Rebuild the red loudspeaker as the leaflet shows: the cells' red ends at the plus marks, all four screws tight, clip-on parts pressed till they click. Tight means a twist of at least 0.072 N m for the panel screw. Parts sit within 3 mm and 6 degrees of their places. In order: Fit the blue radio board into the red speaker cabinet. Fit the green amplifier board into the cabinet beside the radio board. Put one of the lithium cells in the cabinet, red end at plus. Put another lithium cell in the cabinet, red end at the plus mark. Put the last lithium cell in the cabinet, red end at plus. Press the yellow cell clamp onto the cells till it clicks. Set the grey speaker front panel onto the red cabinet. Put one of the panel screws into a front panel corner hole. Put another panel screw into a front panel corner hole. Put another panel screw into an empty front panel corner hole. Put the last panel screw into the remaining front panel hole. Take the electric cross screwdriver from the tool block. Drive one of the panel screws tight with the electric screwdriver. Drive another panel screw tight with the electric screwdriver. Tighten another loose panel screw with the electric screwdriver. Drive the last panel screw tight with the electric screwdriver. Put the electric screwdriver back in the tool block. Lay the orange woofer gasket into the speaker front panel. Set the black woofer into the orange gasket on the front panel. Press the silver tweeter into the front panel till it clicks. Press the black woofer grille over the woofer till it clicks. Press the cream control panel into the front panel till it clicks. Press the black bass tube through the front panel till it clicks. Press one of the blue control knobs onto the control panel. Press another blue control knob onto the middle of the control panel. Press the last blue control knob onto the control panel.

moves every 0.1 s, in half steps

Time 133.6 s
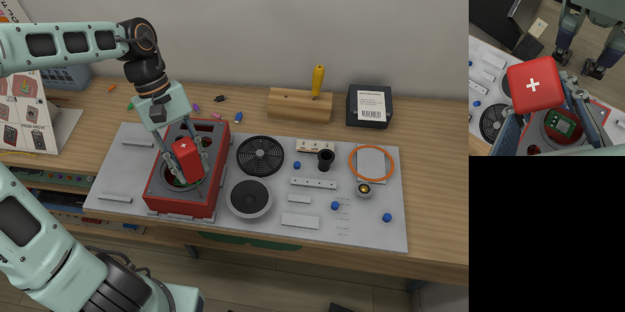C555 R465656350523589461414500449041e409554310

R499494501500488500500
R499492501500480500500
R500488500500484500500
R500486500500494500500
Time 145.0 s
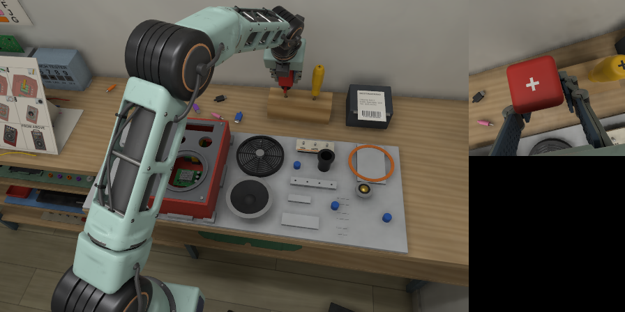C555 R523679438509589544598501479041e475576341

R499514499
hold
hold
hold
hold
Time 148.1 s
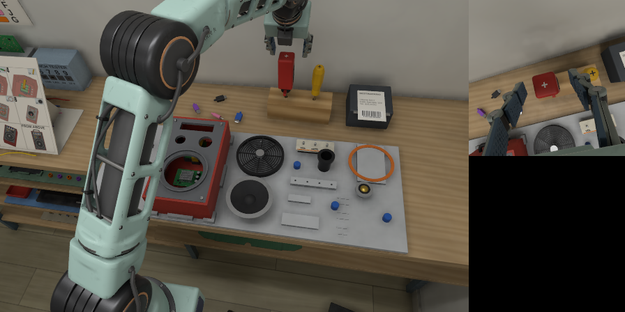C555 R525651436509590543598501479072e471568335

R548472452487500504540
R563508438486500505540
R572530430483500505540e534520502
R569542427481498503540e537526505
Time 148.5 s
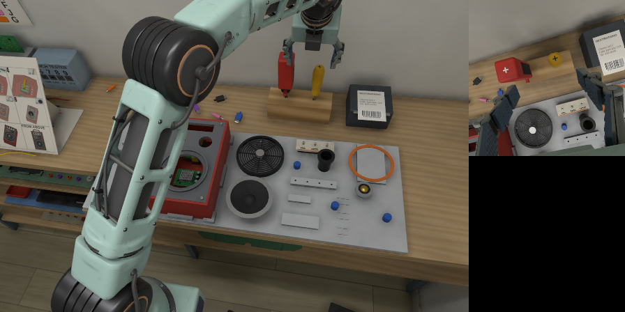C555 R539653422506594532598501479103e477570334

R569550430481498503540e541532504
R571556429484500503500
R566556433484502503500
R565556434484500503500
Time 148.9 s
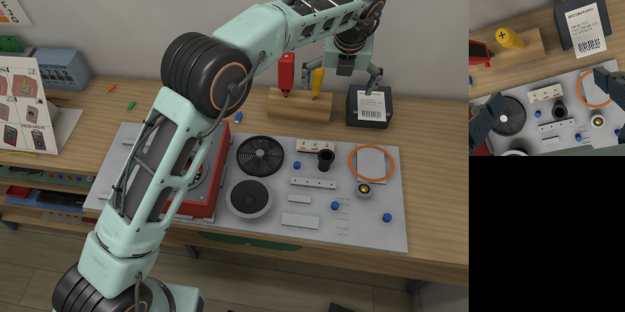C555 R553665407503598520598501479136e486577335

R566562433483500502500
R565564434484500503500
R562566437484500503500
R557572441486500502500
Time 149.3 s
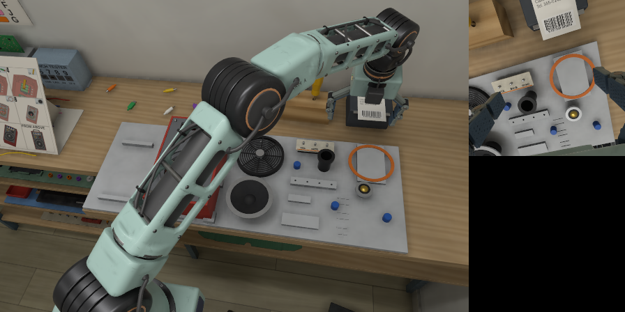C555 R568680393500600508598502480136e497589335

R554578444486500502500
R547582453489500502500
R537588464492500500500
R522578480
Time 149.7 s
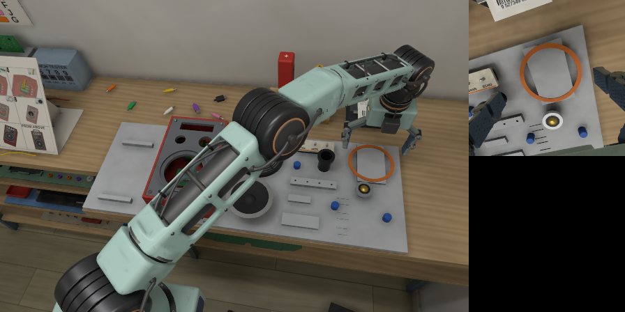C555 R577698383499600500598501480136e507604335

R510562491497500500500
R503532497
hold
hold
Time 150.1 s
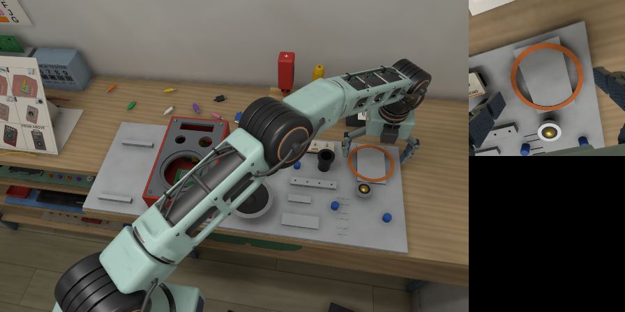C555 R578704383498600500598501480136e509610336

hold
R501516501
R500530500
R500532500
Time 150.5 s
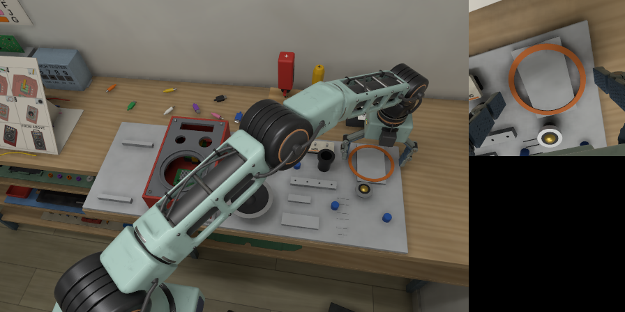C555 R578708383498600499598501480136e509612336

R500522500
R500512500
hold
hold
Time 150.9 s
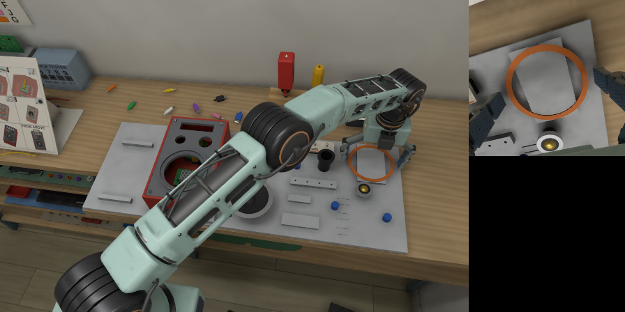C555 R578711383499600500598501480136e509613336

R500500500501500499481
hold
hold
hold
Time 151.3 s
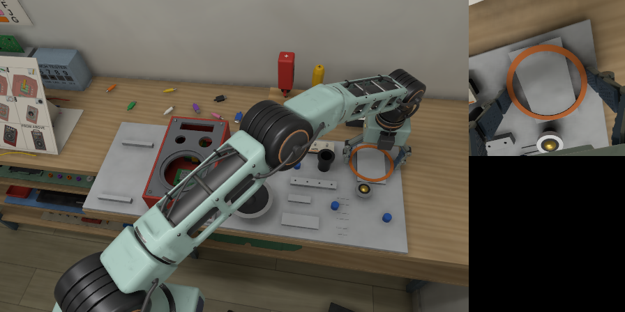C555 R578711383499600500598501480119e509612336

hold
hold
hold
hold
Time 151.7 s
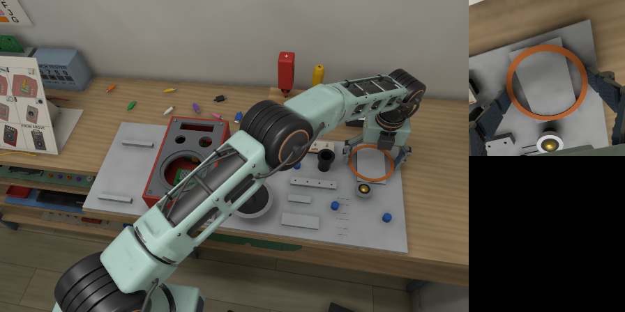C555 R578711383499600500598501480119e509612336

hold
R500470500
R497442500
R480422499
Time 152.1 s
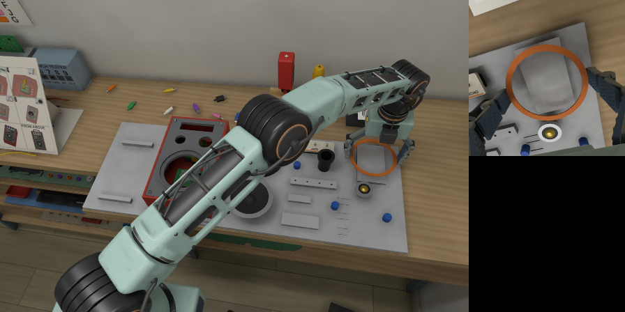C555 R577704383499600501598501480120e508608336

R456422496
R431432495
R410448492
R400466490e426412499
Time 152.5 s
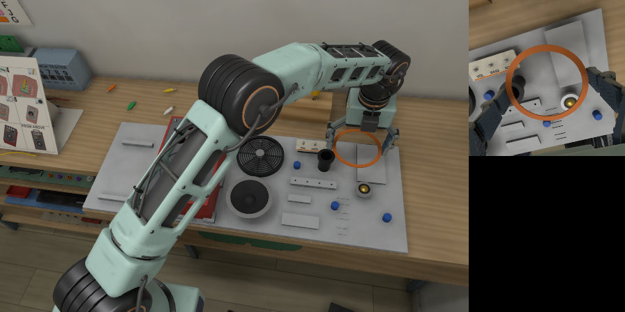C555 R561689381500600501598500480121e497587334

R396478491e426424499
R393486491e434434492
R394490490
R396494491
